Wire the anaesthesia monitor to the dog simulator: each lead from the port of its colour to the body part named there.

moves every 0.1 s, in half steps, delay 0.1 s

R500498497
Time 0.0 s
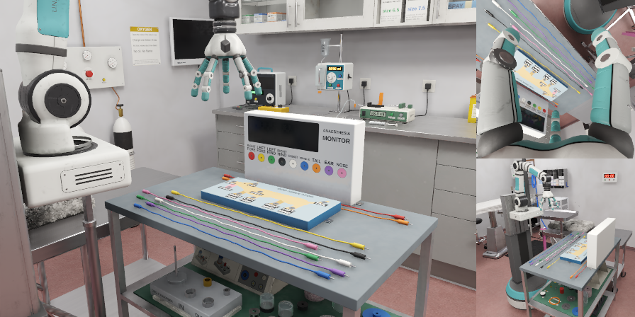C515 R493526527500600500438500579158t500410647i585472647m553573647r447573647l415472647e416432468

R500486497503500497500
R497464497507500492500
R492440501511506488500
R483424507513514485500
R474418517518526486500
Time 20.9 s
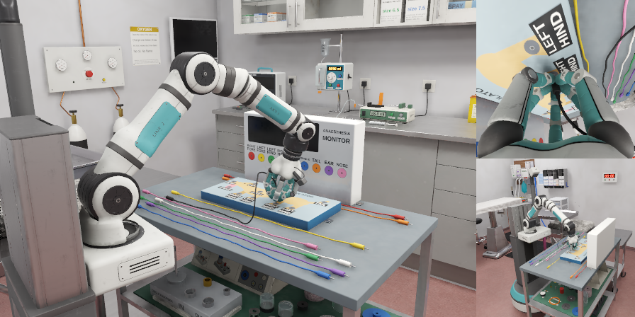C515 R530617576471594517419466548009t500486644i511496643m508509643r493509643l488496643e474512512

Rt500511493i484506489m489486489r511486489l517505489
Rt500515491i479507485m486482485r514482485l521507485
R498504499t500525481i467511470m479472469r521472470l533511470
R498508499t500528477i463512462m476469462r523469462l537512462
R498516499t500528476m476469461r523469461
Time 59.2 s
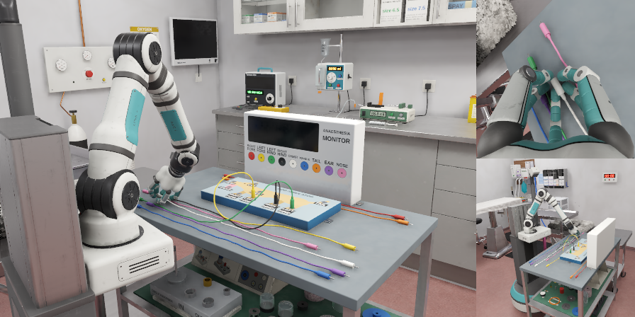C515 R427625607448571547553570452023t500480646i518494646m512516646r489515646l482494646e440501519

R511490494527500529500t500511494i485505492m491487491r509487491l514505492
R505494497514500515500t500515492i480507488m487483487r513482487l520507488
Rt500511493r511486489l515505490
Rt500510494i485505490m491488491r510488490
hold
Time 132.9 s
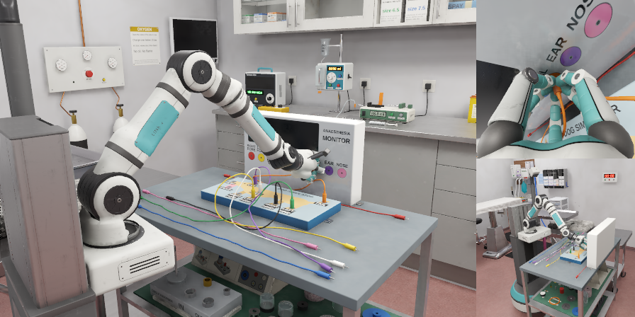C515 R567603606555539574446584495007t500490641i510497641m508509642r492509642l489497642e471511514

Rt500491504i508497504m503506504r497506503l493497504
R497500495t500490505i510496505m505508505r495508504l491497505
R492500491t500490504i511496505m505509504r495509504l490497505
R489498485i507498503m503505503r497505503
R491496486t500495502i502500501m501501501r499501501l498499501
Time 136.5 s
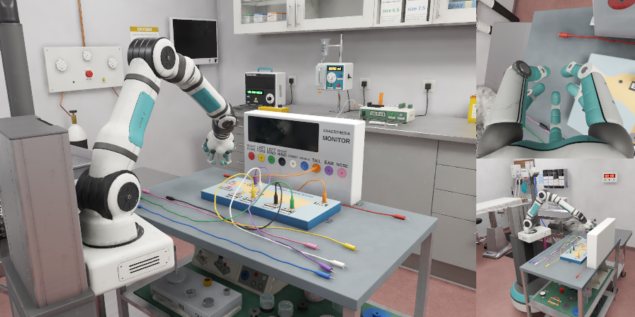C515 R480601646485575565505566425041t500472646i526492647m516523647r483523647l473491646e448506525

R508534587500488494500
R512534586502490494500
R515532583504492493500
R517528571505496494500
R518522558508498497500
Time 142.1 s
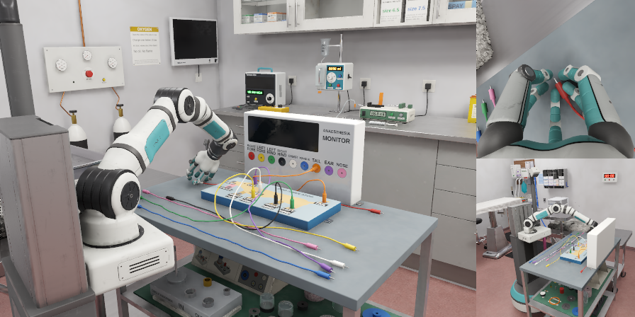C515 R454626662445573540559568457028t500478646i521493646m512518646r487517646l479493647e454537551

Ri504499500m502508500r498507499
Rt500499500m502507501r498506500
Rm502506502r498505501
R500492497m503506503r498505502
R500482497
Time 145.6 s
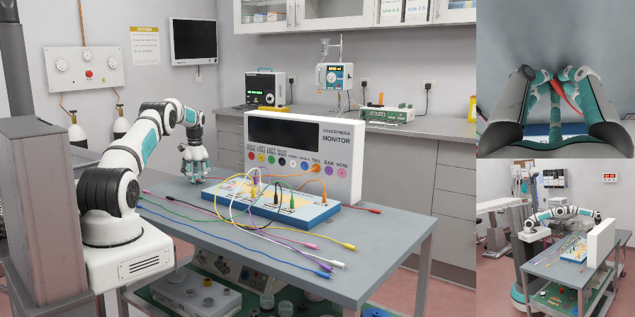C515 R455628660499600501599501484026t500479646i519494646m512516646r487518646l482494646e439548560

R503494497502506515500
R505494497506510532500
R510492495510512543500
R510490495512514550500
R511490496513514552500
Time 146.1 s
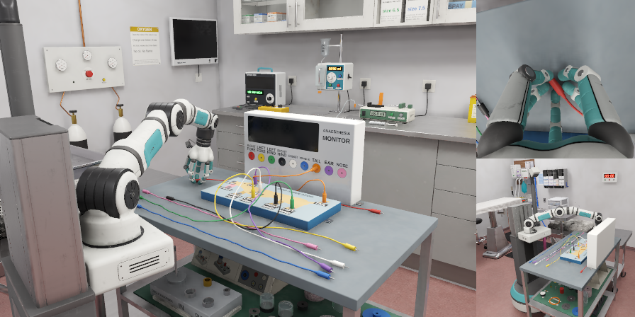C515 R456627660474596507594527477026t500480646i519494646m512516646r487518646l481494646e445548559

R511492494516514551500
R509494492517514550500
R510494495516514546500
R505496497510508528500
hold
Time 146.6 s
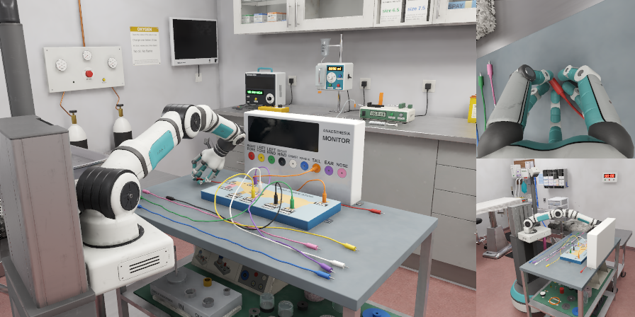C515 R458626660437574524569567473026t500480646i519494646m512516646r487518646l481494646e457549555

hold
hold
R500498497500500497500
R497498497495494482500t500504498i494502497m496495497r504495497l505501497
R491498498488490465500t500510495i486505493m491489492r509488493l513504493
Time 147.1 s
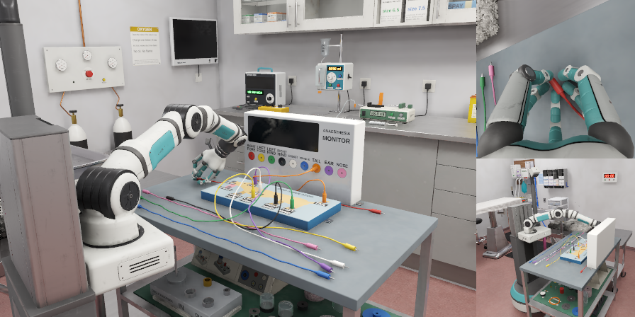C515 R458626660440577523572564474024t500481645i518494645m512515646r487517646l482494646e457549555

R490498499486490461500t500515492i480507488m487483487r513482488l520506488
R493498499488490465500i483506489m488485488r512485489l517506489
R496500499493494478500i488504492m488488490r511489491l514505491
R497498497t500507496
R501496496500502503500r512490491
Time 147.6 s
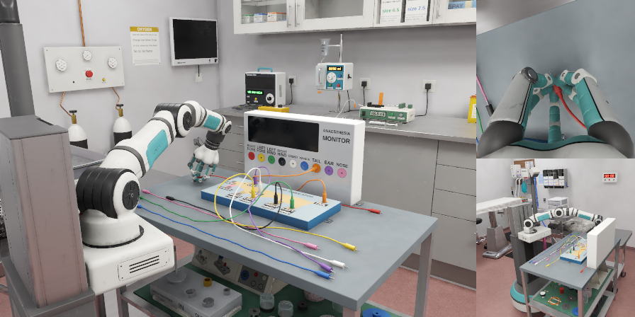C515 R457626661460591512587542474011t500488642i510497641m510510643r489511643l489496642e451549558

R501496496502502507500
R501498496502502507500l513506491
R500496497503502505500
Rm487489490
hold
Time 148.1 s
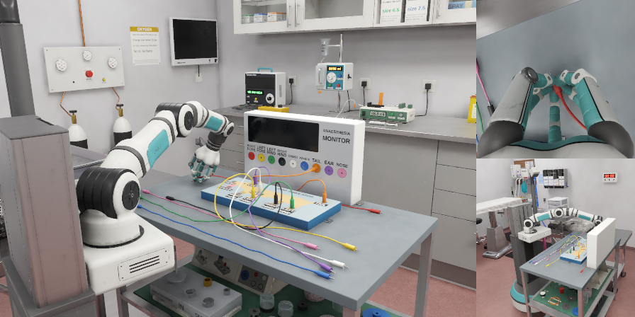C515 R457626660456588514584547474011t500488642i510497641m510510643r490511643l489496642e452548557

hold
R502482494
R508464491501500498500r513490491
R513444485503502497500
R518428476501504493500
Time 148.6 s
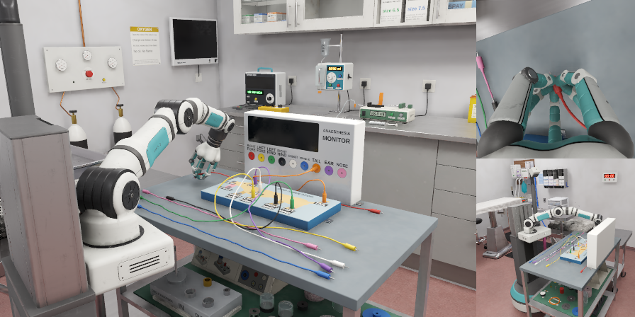C515 R458621660456589515585546474011t500488642i510497641m510510643r490511643l489496642e452546556

R526408464499508483500
R534398453496510475500t500506497m486490490
R539396444492512469500
R544404435489516464500l513506491
R549416426486518458500t500506496r514491490
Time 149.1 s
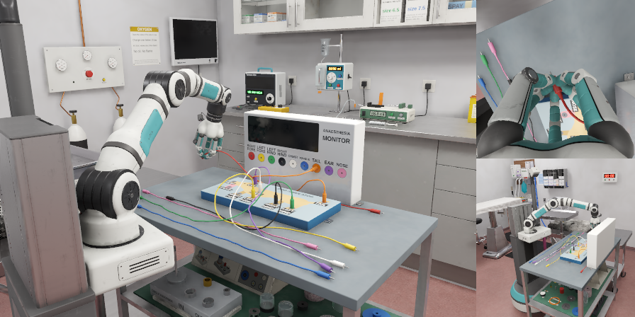C515 R468596648477596515589527464011t500488642i510497641m510510643r490511643l489496642e449524545

R553432416483520453500
R557458409480522447500
R561482404478522443500
R561516407474518445500
R558546410470514449500t500506497i488504491
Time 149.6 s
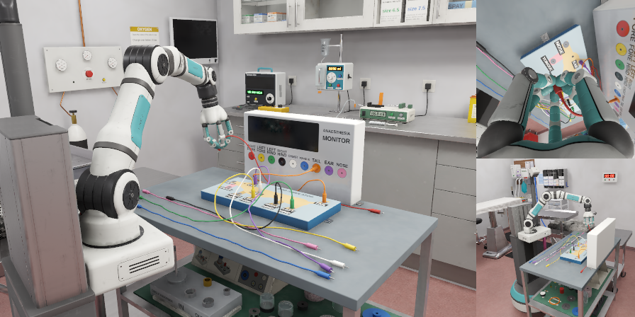C515 R484585624524597498582479447011t500488642i510497641m510510643r490511643l489496642e440507530

R553572419469510457500
R545584431472506465500m485490490
R534586447476502476500
R522578460481502486500l513506491
R514562475485502492500
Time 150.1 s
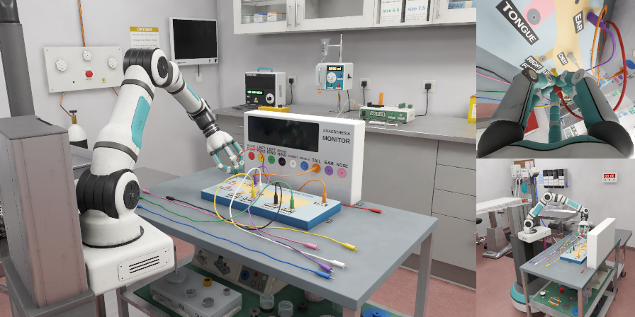C515 R497605605552581474566442452011t500488642i510497641m510510643r490511643l489496642e440509532

R508544485490500499500r514491490
R502524494t500509495i487504492m488487490r511487490l515505491
R500506497
hold
Rm487487489l515505490
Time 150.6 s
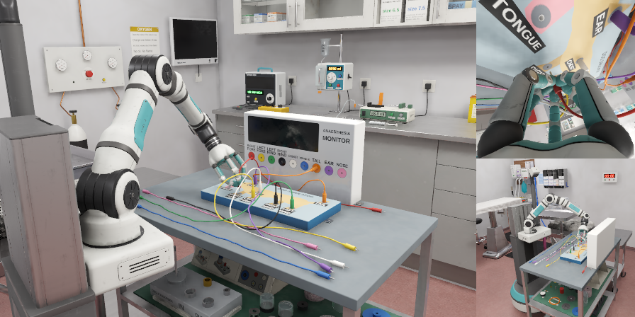C515 R499613603553579469565439456011t500489643i510497642m510510643r489510643l489496643e441513537

Ri486504491r512487490
hold
hold
R500502497502500501500
R498506499
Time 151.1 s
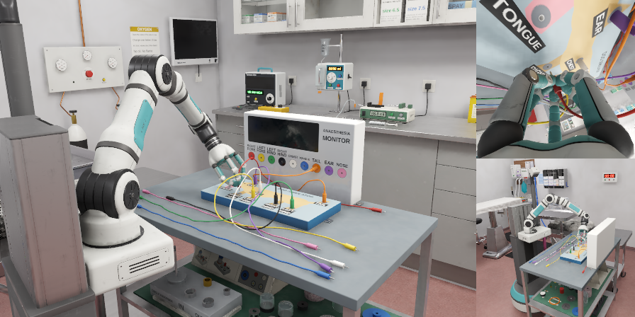C515 R499613603553579469566439455011t500489643i510497642m510510643r489510643l489496643e441513537

R498508499502500501500
R500512497
R500512494
R498512496
hold
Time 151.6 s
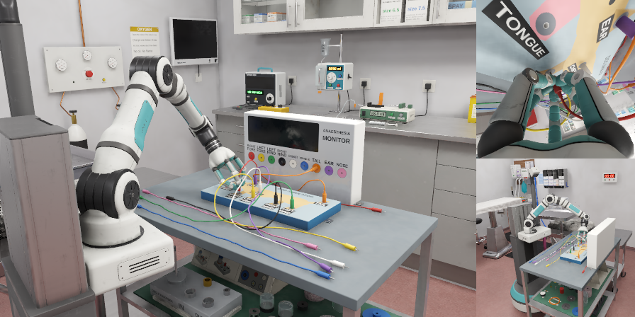C515 R498616603552580469566440455011t500489643i510497642m510510643r489510643l489496643e442514538

R500504497
hold
hold
R501504496t500518488i475508480m481477478r519478478l526509478
R501508496t500526478i466511465m475469462r525470463l536513463
R501516496t500526478i465511464m474468461r526469462l536513462
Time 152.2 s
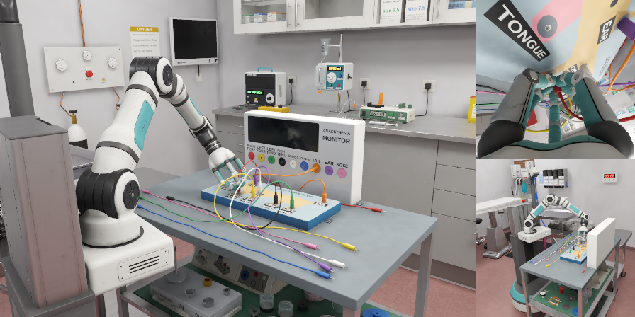C515 R498617603552580469566440455009t500490642i509498641m510509643r490510643l490496642e442514538

R501524496t500526478r526469462l536512462
R504528495
R504532495
R505530494t500523480l536510463
hold
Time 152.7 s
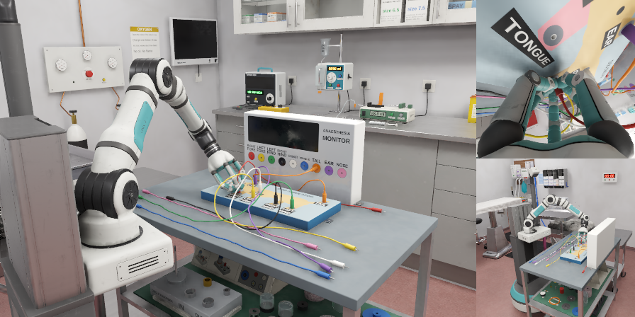C515 R498620604552580470566440455006t500495639i509500640m510510643r488508643l491497641e442516539

Rt500520482m474467460
Ri466508466
hold
hold
R505510494
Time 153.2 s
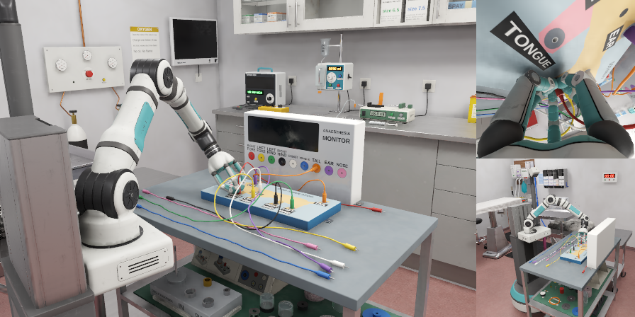C515 R498620604552580470566440455006t500495639i509500640m510510644r488507642l491497641e442516540

R505502494
R505498494
R505496494r527473463l535512464
Rt500514489i474506478m479475473r523479475l527509476
R504498493t500498500i493500496m491492493r511495494l508503495
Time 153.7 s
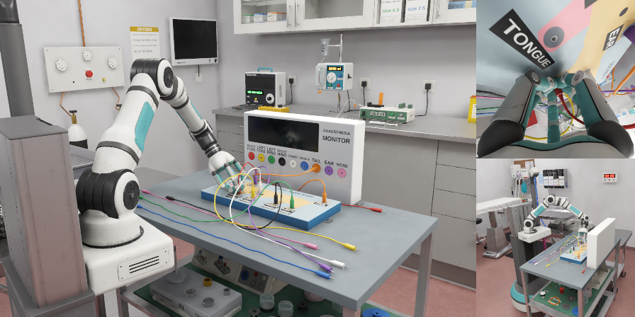C515 R498620604552580469566440455006t500494640i508499641m510509643r488506642l491496642e442516539

Rt500487506i509495505m501506502r501509503l492498504
R502494494t500486506i511495506m503508503r500511504l490498505
R501486496m502509503r501512504
R500482497t500491505r500508503l495499502
R500486497t500493504m501502501r500502501
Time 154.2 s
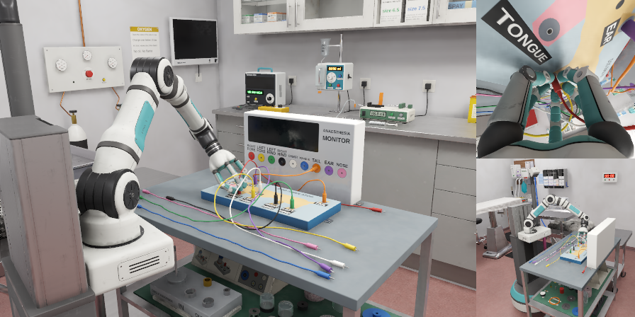C515 R499618603552580469566440455026t500480646i519494646m512518647r488518647l481494647e442515538

Rt500498501m500499500r500499500
hold
Rt500501499
hold
hold
R494484500503500500500t500499500i502499500m501501500r499501500l498500500
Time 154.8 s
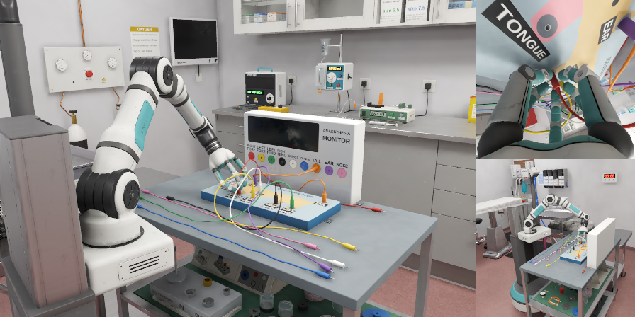C515 R499617603552580469566440455027t500479647i519494647m512517647r488517647l480493647e442514538

R490470502t500496500i505498500m502503500r497503500l496499500
R490462499506498500500
R490458496507496501500t500499500i501499500m501501500r499501500l499499500
R490450494507496501500t500498500i503499500m502503500r498502500l497499500
R491442492509498502500t500494500i506498500m504505500r497505500l494498500
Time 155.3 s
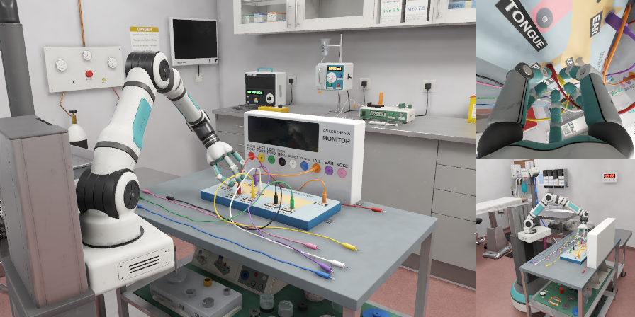C515 R496610604552581473567441454033t500475647i523493646m514519647r486520647l477493647e440510534

R493438486511494509500t500491500i509497500m506509500r495507500l491497500
R499436480512490516500t500489500i511497500m507510500r493509500l489497500
R501436474513488522500t500489500i511496500m507510500r493510500l489496500
R503436473512486526500t500489500i511496500m507509500r493510500l488496500
R507444468513484528500t500489500i512496500m507509500r493510500l488496500
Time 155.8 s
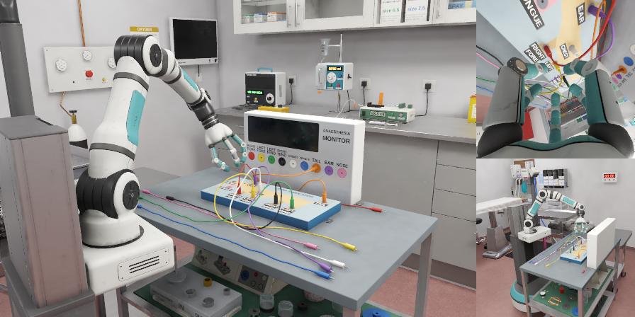C515 R495592600542590487578457454060t500462647i535488646m522531646r478530647l465488647e438498516

R509450465516482527500t500489500i512496500m507510500r493510500l488496500
R509454463517482523500t500489500i512496500m507510500r493510500l489496500
R510456464518482522500t500489500i511497500m507510500r493510500l489496500
R510460464520480520500t500488500i511497500m507510500r493510500l489496500
R510464461522480517500t500488500i511497500m507510500r493510500l488497500
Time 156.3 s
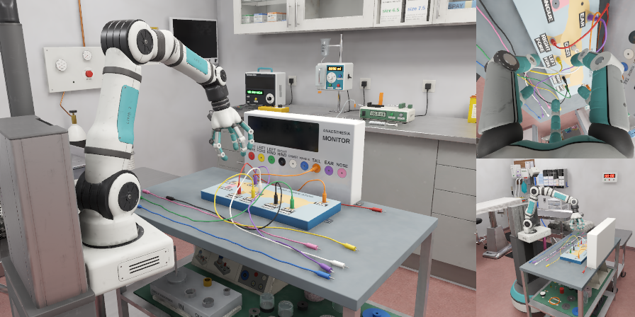C515 R497579591521597508592483465094t500445647i552483647m532544647r468545647l448483647e436492498

R510466461523482513500t500488500i512496500m507510500r493510500l488497500
R512468460523484507500t500491500i510497500m506508500r494508500l490497500
R513470458523486504500
R510472458523486504500
R510474461523488501500
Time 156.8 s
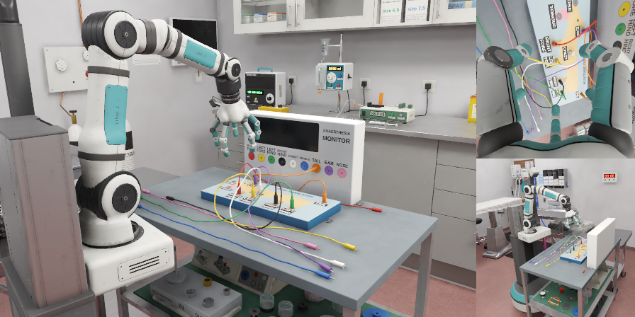C515 R500571582510594532598497478123t500430647i566479647m541556647r460556647l434479647e429489484

R510478464520492499500
R511482467515496498500
R508486470511496496500
R507488474508498497500
R507490477508500497500
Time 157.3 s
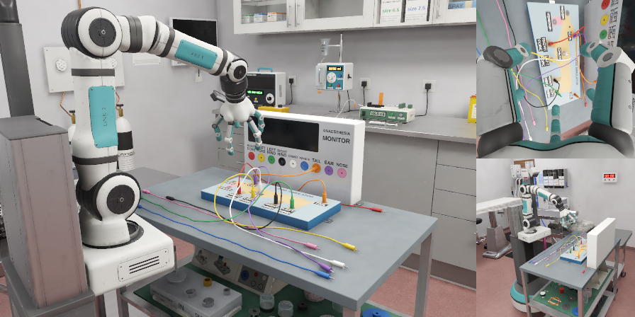C515 R502566574508588546599499484124t500430647i566479647m541557647r459557647l433478647e424489478

R505492486
R501496493
hold
hold
R483506501499500502500t500504500i499500500m499499500l501500500
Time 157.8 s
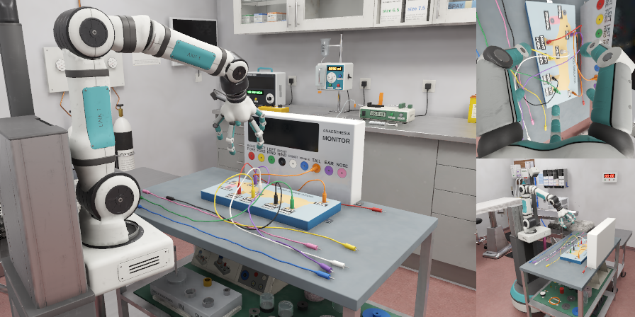C515 R503565571510587549599498484124t500430647i566479647m541557647r459557647l433478647e421489476

R463514505498500506500t500507500i495501500m497496500r502497500l504501500
R447518509495502509500t500510500i492502500m495493500r504494500l507502500
R435522510495506512500t500510500i490503500m494491500r506492500l510503500
R424524513494510513500i489504500m493491500r506492500l511504500
R416528514492512515500i489504500m493491500r506491500l511504500
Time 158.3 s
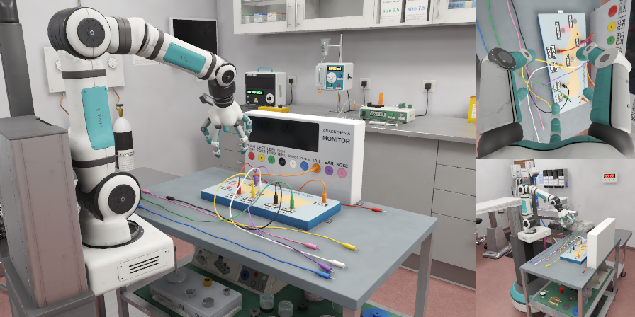C515 R487570574504589545598506479103t500442647i557481647m535548647r464549647l443481647e419489473

R412530513491514516500t500503500i489504500m493491500r506491500l511504500
R409530516491516516500t500504500i489504500m493490500r507491500l511503500
R409532516490518515500t500507500i488504500m493490500r507491500l511503500
R409532516488518514500t500509500i488504500m493490500r507490500l511504500
R409534516488516514500t500511500i488504500m493490500r507490500l511504500
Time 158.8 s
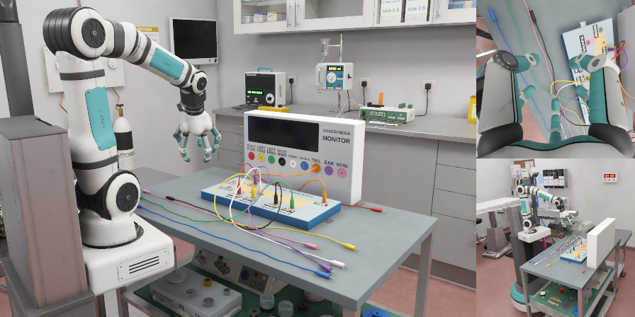C515 R462580579499593536592515463076t500450647i540487647m525534647r474537647l459486647e420489470

R409536516487516512500t500511500i489503500m493490500r507490500l511504500
R412538515486518509500t500511500i489503500m493490500r507490500l512504500
R412540515486518509500t500511500i495502500m497495500r507490500l511504500
R412544515486516507500t500511499i494502499m497495499r504494499l506502499
R415546515486516504500t500511499m497497499r503495499l505501499
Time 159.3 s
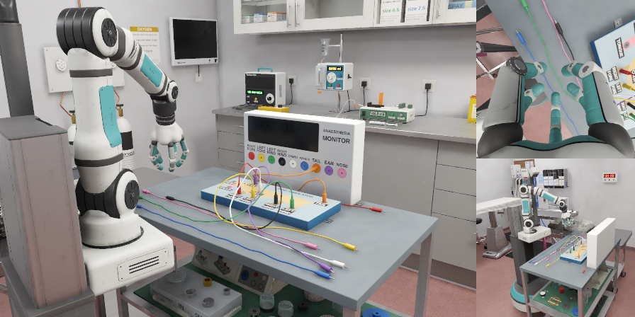C515 R439590583496597525584517448046t500465647i528491647m517524647r483524648l473491647e424489475

R417552515486516504500t500509496i485505493m490487493r509488493l514504493
R421556513485514502500t500500501i499500500m499499500r501498500l501500500
R430558513486510501500t500500501i501500501m501501501l499500501
R440558511487508499500t500505499i495501498m497496498r504495498l505502498
R452556509487504499500t500521489i474508484m484478484r516478483l526509484
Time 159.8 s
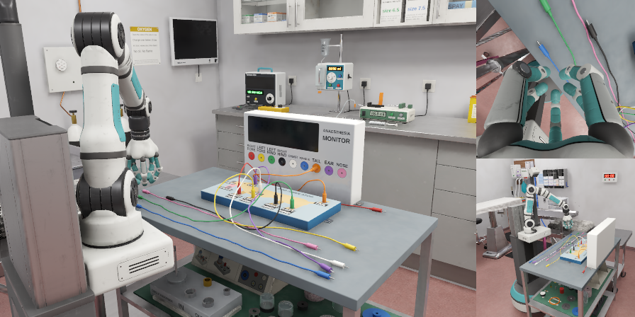C515 R416607588498600509576508435031t500474646i522493645m513518645r487518646l479493645e423490495

R466552505489502498500t500501500i502499501m501502501r499502501l497499501
R482544503490500499500
R492534501493500499500t500490506m508512507r491512507
R498518499497500500500l493498503
hold
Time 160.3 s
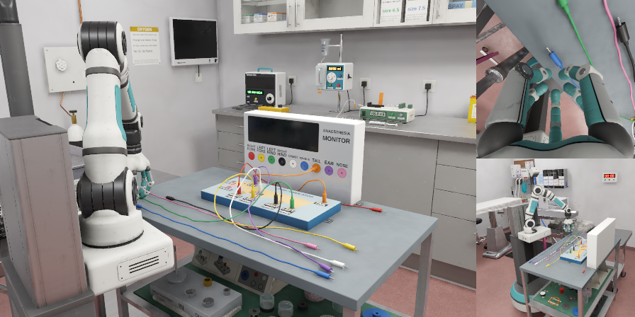C515 R411618589500600501576501434031t500475646i522492646m514519646r486519646l477492646e421493506

Ri501500501
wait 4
R500498500
hold
R501498498
hold
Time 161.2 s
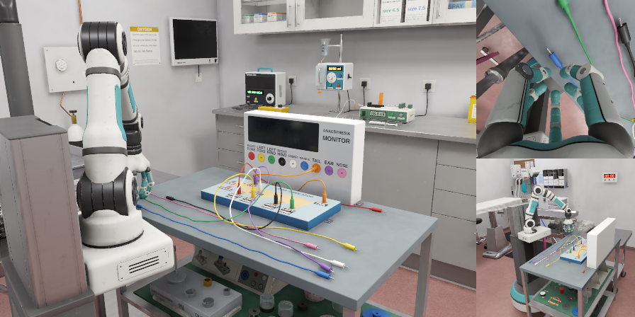C515 R411618589499600501576501435034t500475647i524492647m514520646r485520647l476492647e421494507

hold
R498508511
R496518523
R493528526500502500500
R494530524500502500500
R498528514
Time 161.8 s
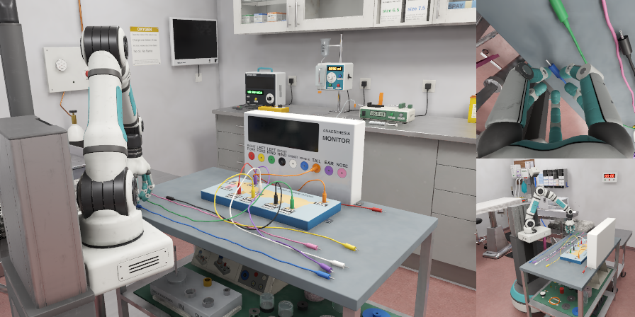C515 R410623594499600501575501434034t500475647i524492647m514520646r485520647l476492647e420496513

R499524504t500502500i498501500m499499500r501499500l501501500
R500518497t500506500i495502500m497496500r503496500l505502500
R500512497i495502500
R498506499t500501500i498501500m499498500r502498500l503501500
R497502500t500499499i500500499m500500499r500500499l500500499
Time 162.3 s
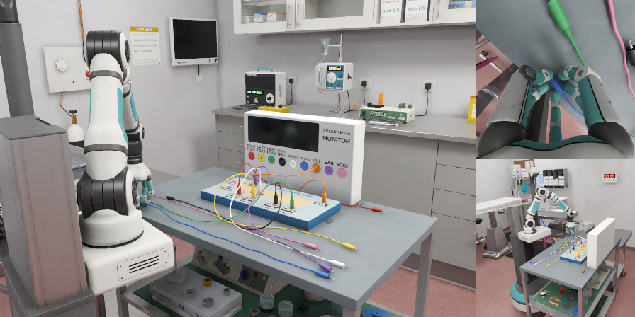C515 R410628595499600501575501434026t500480647i520494647m512518647r487517647l480494647e420498518

Rt500499499
Rt500502499i498501499m499498499r501498499l501500499
hold
R501498498502500501500t500502500
R501496496511500512500i499500500
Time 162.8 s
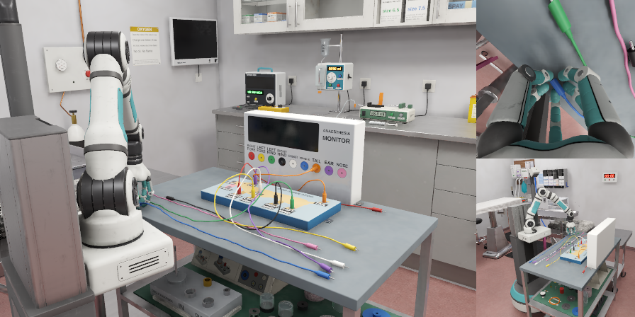C515 R409628596499600501575501434025t500480646i518494646m513517646r487516646l481494646e419499518

R504494493521500524500
R507492492525500530500
R507492492525500530500r501500500
R505494494526500528500
R507494495524500527500
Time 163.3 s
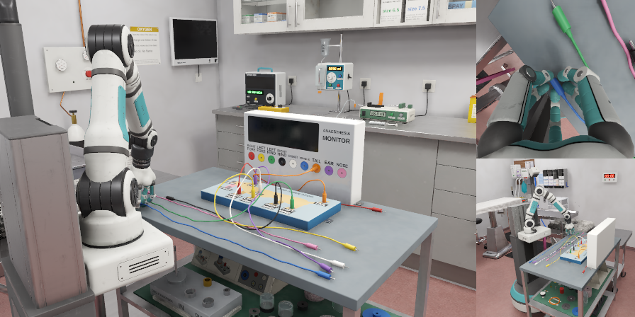C515 R410627595474594523570534438024t500481646i518494646m512516646r488516646l481494645e425495510

R508496494523500525500
R505496494524500527500
R504496493526500528500
R507496492526500528500
R507496495518500522500
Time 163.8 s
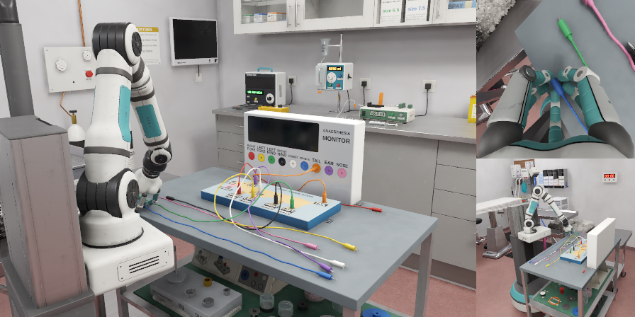C515 R411626594452577542558564449024t500481646i518494646m512516646r488516646l481494645e430494509

R503496500509500511500
Rm499500500
hold
R500498497
hold
